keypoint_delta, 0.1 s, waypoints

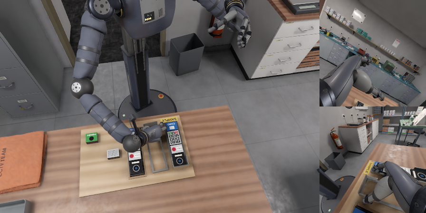R -28 938 488, -12 79 60, 98 0 21, 88, tips 15 -5 125, 24 99 126, 6 99 125, -10 40 66, -21 39 59. L 225 458 588, -68 23 -70, -66 24 72, 96, tips 15 12 123, 21 -106 124, 4 -106 125, -13 -107 122, -28 -104 102. Camera 1011, 1 84 54, 100 -1 0

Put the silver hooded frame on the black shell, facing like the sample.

R499503501501501498501501498t500500500i500499500m500500500r500500500l500500500 L500499500
